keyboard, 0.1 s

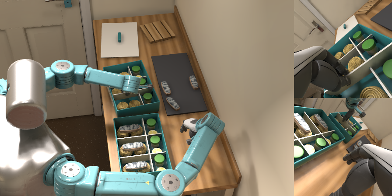R 172 1269 1015, 0 100 0, -40 0 92, 96, tips 15 -11 123, 21 105 124, 4 105 125. L -90 1324 1335, -3 99 15, 36 16 -92, 0, tips 14 -40 124, 21 -51 125, 3 -53 125. Base. Camera 1386, 0 71 70, 100 0 0

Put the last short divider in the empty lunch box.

L> d1 f1
